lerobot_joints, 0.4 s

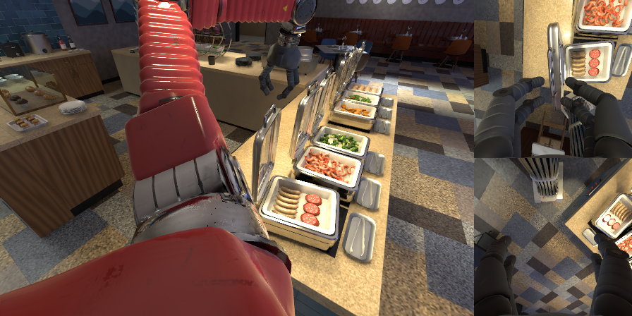R joints 128 4 -91 79 128 -98 -12, 392 73 710, 0 0 -100, 0 100 0, 126, tips 18 -74 147, 18 74 147, -18 74 147, -18 -74 147. L joints 19 118 -25 86 -76 87 -55, 297 725 594, -4 22 -98, 76 -63 -17, 31, tips 18 26 146, 18 -21 145, -18 -21 145, -18 21 145. Torso joints 696. Camera 30 86 835, 17 78 -60, 98 -21 0
{"right_j1.pos": 128.4, "right_j2.pos": 4.0, "right_j3.pos": -91.4, "right_j4.pos": 79.5, "right_j5.pos": 127.6, "right_j6.pos": -97.8, "right_j7.pos": -12.3, "right_grip.pos": 100, "right_thumb_x.pos": 18.4, "right_thumb_y.pos": -73.8, "right_thumb_z.pos": 146.7, "right_index_x.pos": 18.4, "right_index_y.pos": 73.6, "right_index_z.pos": 146.7, "right_middle_x.pos": -18.4, "right_middle_y.pos": 73.6, "right_middle_z.pos": 146.7, "right_ring_x.pos": -18.4, "right_ring_y.pos": -73.6, "right_ring_z.pos": 146.7, "left_j1.pos": 18.6, "left_j2.pos": 118.3, "left_j3.pos": -24.9, "left_j4.pos": 85.8, "left_j5.pos": -75.8, "left_j6.pos": 87.1, "left_j7.pos": -55.3, "left_grip.pos": 25, "left_thumb_x.pos": 18.4, "left_thumb_y.pos": 26.4, "left_thumb_z.pos": 145.9, "left_index_x.pos": 18.4, "left_index_y.pos": -21.1, "left_index_z.pos": 145.0, "left_middle_x.pos": -18.4, "left_middle_y.pos": -21.1, "left_middle_z.pos": 145.0, "left_ring_x.pos": -18.4, "left_ring_y.pos": 21.1, "left_ring_z.pos": 145.0, "t1.pos": 695.9}

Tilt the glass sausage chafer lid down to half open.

{"right_j1.pos": 128.4, "right_j2.pos": 3.9, "right_j3.pos": -91.5, "right_j4.pos": 79.4, "right_j5.pos": 127.6, "right_j6.pos": -97.8, "right_j7.pos": -12.3, "right_grip.pos": 100, "right_thumb_x.pos": 18.4, "right_thumb_y.pos": -73.8, "right_thumb_z.pos": 146.7, "right_index_x.pos": 18.4, "right_index_y.pos": 73.6, "right_index_z.pos": 146.7, "right_middle_x.pos": -18.4, "right_middle_y.pos": 73.6, "right_middle_z.pos": 146.7, "right_ring_x.pos": -18.4, "right_ring_y.pos": -73.6, "right_ring_z.pos": 146.7, "left_j1.pos": 17.9, "left_j2.pos": 118.1, "left_j3.pos": -26.1, "left_j4.pos": 86.3, "left_j5.pos": -77.1, "left_j6.pos": 85.3, "left_j7.pos": -50.1, "left_grip.pos": 32, "left_thumb_x.pos": 18.4, "left_thumb_y.pos": 28.1, "left_thumb_z.pos": 146.9, "left_index_x.pos": 18.4, "left_index_y.pos": -28.8, "left_index_z.pos": 147.1, "left_middle_x.pos": -18.4, "left_middle_y.pos": -28.8, "left_middle_z.pos": 147.1, "left_ring_x.pos": -18.4, "left_ring_y.pos": 28.8, "left_ring_z.pos": 147.0, "t1.pos": 695.9}
